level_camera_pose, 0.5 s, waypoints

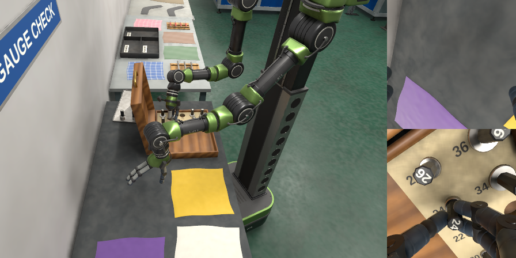R -43 948 1147, 8 100 1, 31 -4 95, 5, tips 0 -11 145, 12 11 146, -12 12 146. L -123 880 671, -43 88 -21, 78 48 39, 126, tips 0 75 145, 12 -74 147, -12 -74 147. Base. Camera 1015, 5 66 75, 100 -7 0
R489737537508600501531496595005t500500500i500500500m500500500 L469720418457588479578548539126t500500500i500500500m500500500 B500500500

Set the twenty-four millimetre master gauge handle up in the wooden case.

R489738537508600501531496595000t500516492i500486494m500484493
